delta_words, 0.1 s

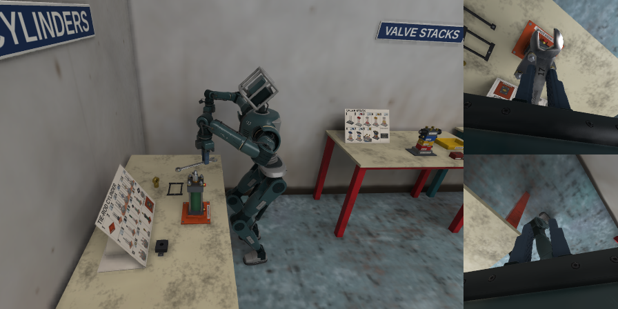R -138 752 1891, -1 100 1, 39 0 92, 25. L -96 647 1101, 1 100 1, 45 0 -89, 19. Base. Camera 967, 2 48 88, 100 -5 0

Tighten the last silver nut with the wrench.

R right 0 L right 4 down 3 near 16 ccw 18 close 19 B500500500
